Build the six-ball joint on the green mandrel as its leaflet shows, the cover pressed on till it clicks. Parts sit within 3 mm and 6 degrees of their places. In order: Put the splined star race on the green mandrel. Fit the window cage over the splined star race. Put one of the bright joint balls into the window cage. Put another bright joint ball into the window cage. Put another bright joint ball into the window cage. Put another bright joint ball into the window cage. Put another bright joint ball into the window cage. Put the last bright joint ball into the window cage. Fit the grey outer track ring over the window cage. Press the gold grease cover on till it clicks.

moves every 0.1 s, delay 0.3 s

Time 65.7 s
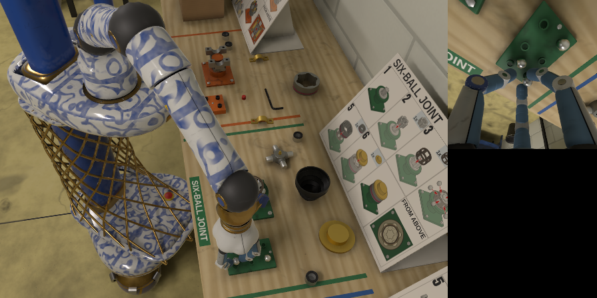C550 R507707349501600500536500407019t500482647i515507648m485508648e461602403

R495490535494484494500
R495497536494483494500
R495499537495483494500
R495499537495484494500
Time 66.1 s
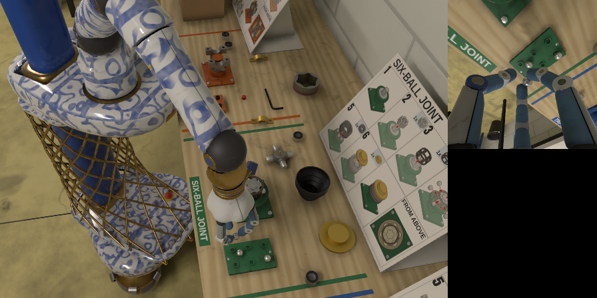C550 R506695359509599493552490415019t500482647i515507648m485508648e454586413

R495500537495484494500
R496500537495484495500
R496500535494484495500
R496502533494484494500
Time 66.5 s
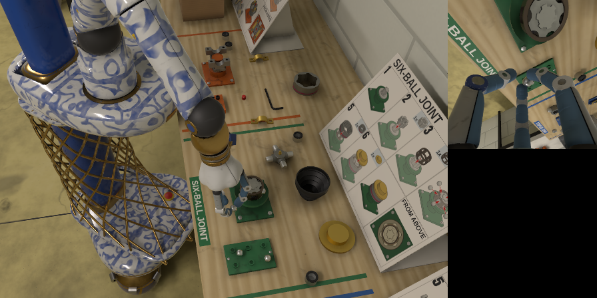C550 R504694375521597487570476433018t500482647i515507648m485508648e446576422

R499507525495485494500
R503512514497488495500
R505514506498491497500
R504513502498494498500
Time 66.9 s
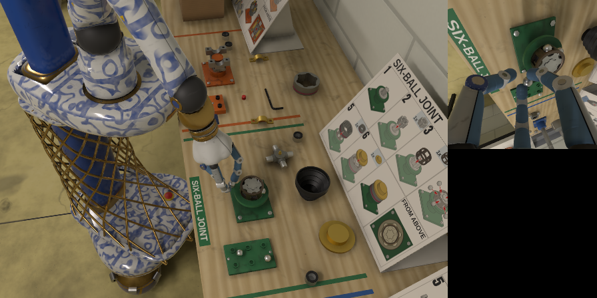C550 R502694391532593485582464455018t500482647i515507648m485508648e440571428

R502508500499497499500
hold
hold
hold
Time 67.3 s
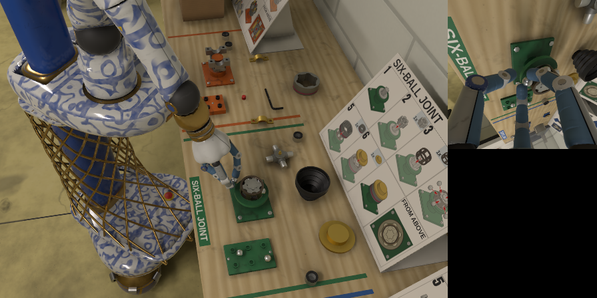C550 R504699395540591486585458468018t500482647i515507648m485508648e440573423

R504502499
R507504497
R507503497m501499500
R506501498
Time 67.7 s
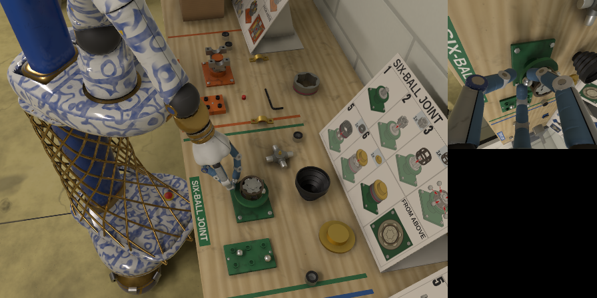C550 R504700395540591486585458469018t500482647i515507648m485508648e441574423

hold
Rm502499500
hold
hold
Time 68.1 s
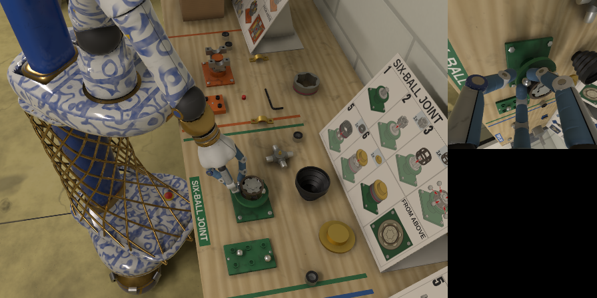C550 R507701394540591486585458469018t500482647i515507648m485507648e443575421

Rt500507498
hold
Rt500507498
Rt500506498
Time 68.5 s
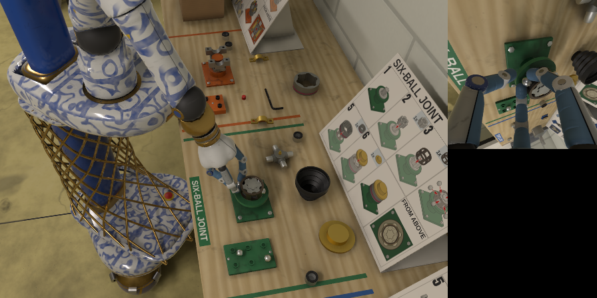C550 R507701394540591486585458469018t500482647i514507648m485507649e443575422

Rt500506498
Rt500506498
Rt500506498
hold
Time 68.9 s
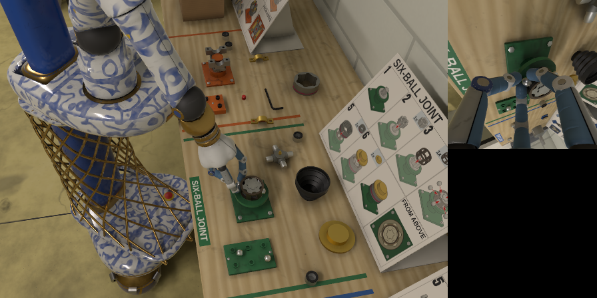C550 R507701394540591486585458469012t500491644i514507648m485506649e443575422

hold
Rt500506497
R500500499
Rt500506497i499499500m501499500
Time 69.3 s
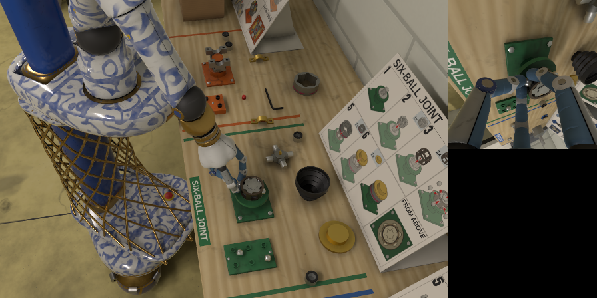C550 R507701394540591486585458469007t500498642i514507648m485507649e443575422

Rt500503499
Rt500501500
hold
Rt500500499
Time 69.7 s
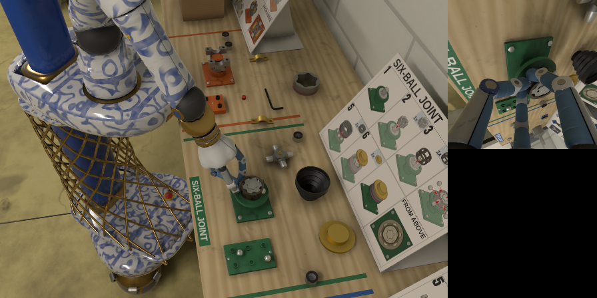C550 R507701393540591486585458469007t500504639i514507648m486506649e443575421

Rt500500499
hold
Rt500501499
Rt500482508i499500499m502501498
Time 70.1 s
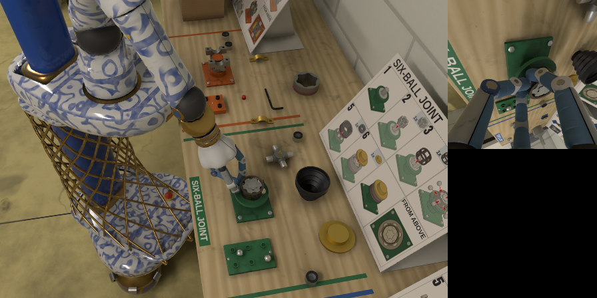C550 R507701393540591486585458469007t500504639i513506648m486506649e443575421

R499499501t500476508i503503499m497504498
R498499501t500478506i505504499m495505498
R497500501
R496497501m497502500
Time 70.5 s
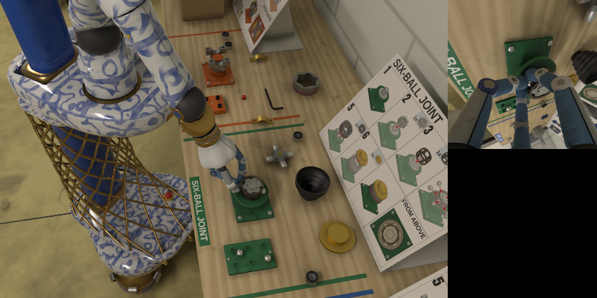C550 R507701393540591486585458469006t500495643i513506647m487506648e443575421

R494490502500499501500
R493485501500498503500
R494481498501497506500
R498482490502495510500
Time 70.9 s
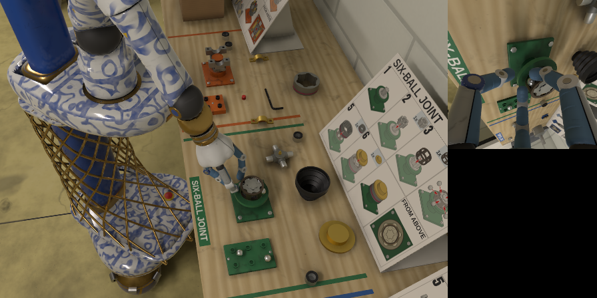C550 R506700394540591486585458469025t500479646i518510647m483510646e442575422

R503491479502493512500
R507498471502492514500
R508499467502492515500
R508499467501492515500
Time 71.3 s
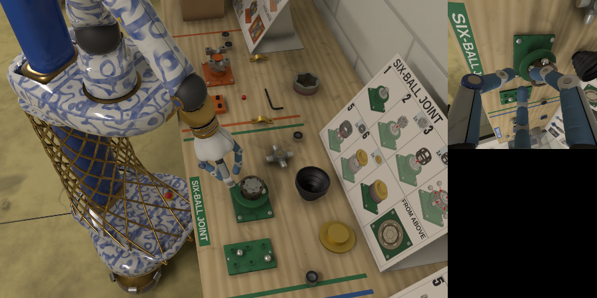C550 R504693391530595489591468475026t500479646i518510647m482510646e438572426

R508500467501492515500
R508500467502492515500
R508500467502491515500
R508501468501491515500
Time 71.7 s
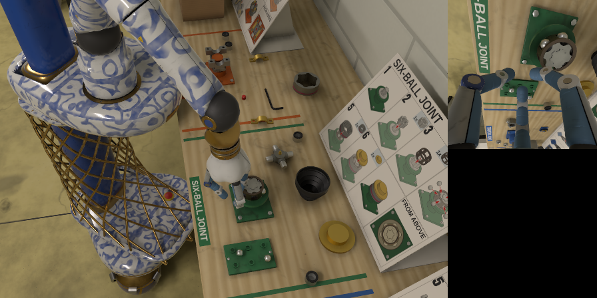C550 R506693377509599495599490486026t500479646i518510647m482510646e446579417

R508506469500492515500
R507512473500493514500
R505520479501494511500
R504523486500495508500
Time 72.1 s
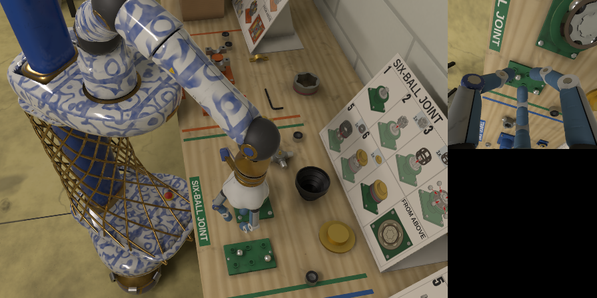C550 R509693363486599498599514499026t500479646i518510647m482510646e457593408

R502521492499496506500
R502515497500498503500
R500507498
hold
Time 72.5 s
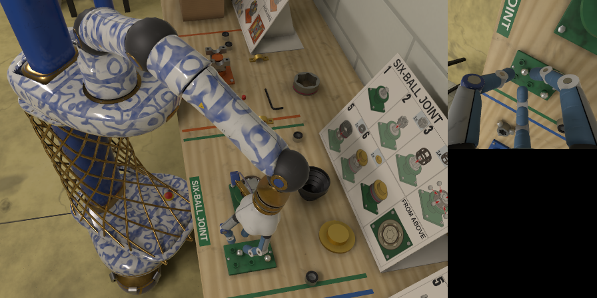C550 R511702354471596498595529508026t500479646i518510647m482510646e468610403

R500499500499500500500
hold
hold
R496504499
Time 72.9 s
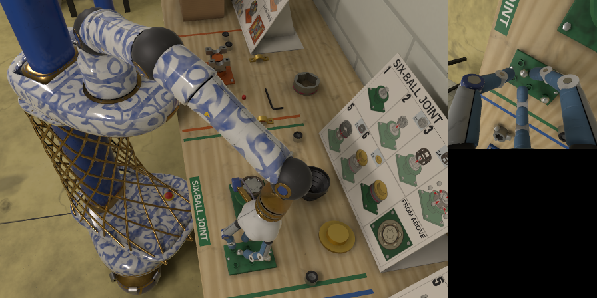C550 R511705354470595498595531509026t500479646i518510647m482510646e470614402

R492508499
R492509498
R495509498
R497509499
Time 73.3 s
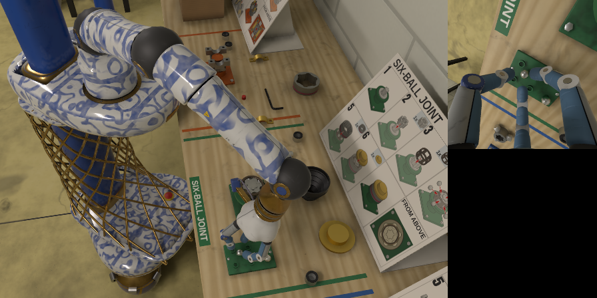C550 R510706354469595497595531509026t500479646i518510647m482510646e470614402

R499508500
hold
hold
R500500500
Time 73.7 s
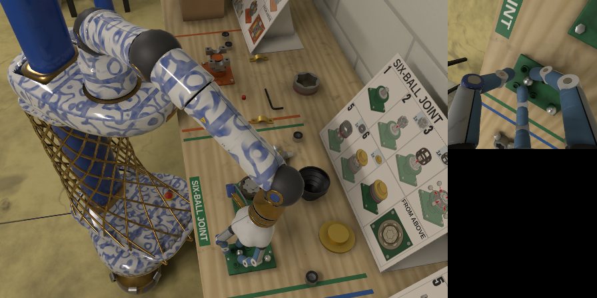C550 R508710353469595497595531509026t500479646i518510647m482510646e469615401

hold
Rt500502500i498499500m502499500
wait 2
Rt500502500i498499500m502499500
hold
Rt500502500i498499500m502499500
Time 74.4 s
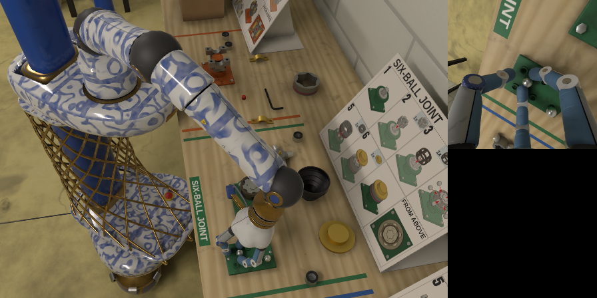C550 R508711353469595497595531509023t500480646i517510647m484510646e470615401

Rt500502500
Ri498499500m502499500
Rt500502500
Rt500502500
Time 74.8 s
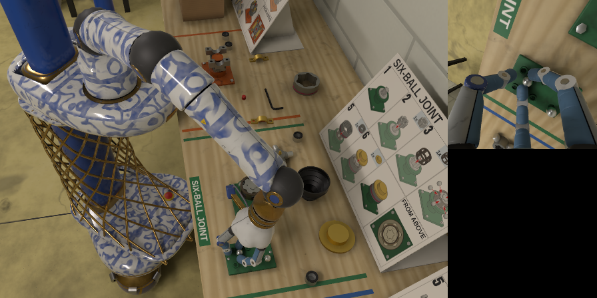C550 R508711353469595497595531509019t500482646i515509647m485509646e470615401

Ri498500500m502499500
Rt500502500
Rt500502500
R500498500m502500500
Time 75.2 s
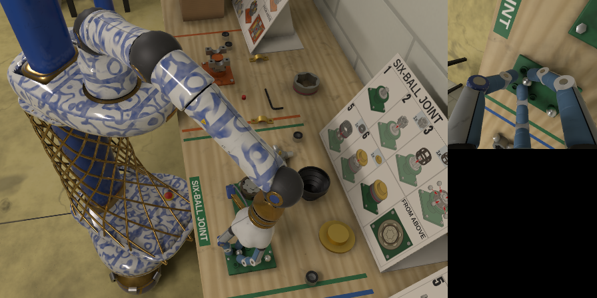C550 R508711353469595497595531509017t500485646i515508647m486508647e470615401

R500491501e495495499
R500482502501499499500
R499479505502496495500
R498480510504493491500
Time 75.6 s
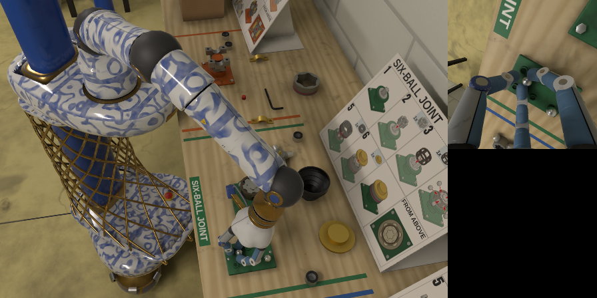C550 R508710353469595497595531509015t500487646i515508648m486508647e470615401

R497485514505490489500
R497491517506489487500
R497495520506489486500
R497498520506489487500
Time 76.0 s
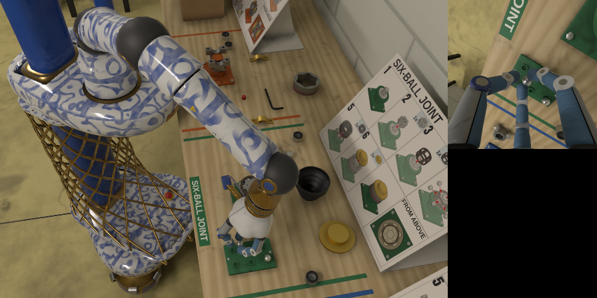C550 R508702356477597498596523515015t500487646i515508648m486508648e463607401

R497499520506489487500
R497499520506489486500
R496499520506489486500
R497500520506489487500
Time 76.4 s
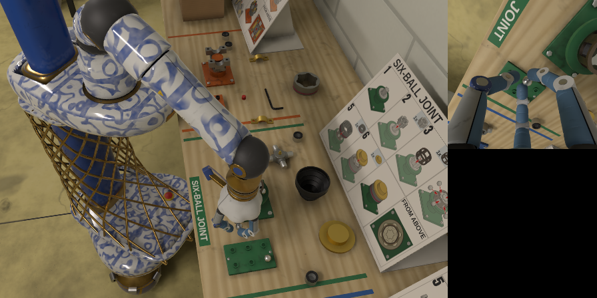C550 R507700364496600504594503533015t500487646i515508648m486508648e451597401

R497501519507490487500
R498500518507490487500
R499500514505490488500
R500501510504492490500
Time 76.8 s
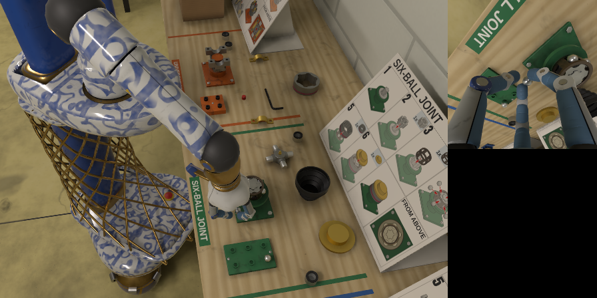C550 R507700373515598513586481548015t500487646i515508648m486508648e438593400

R501501506504494493500
R501501502503496495500
R501501501502498497500
hold
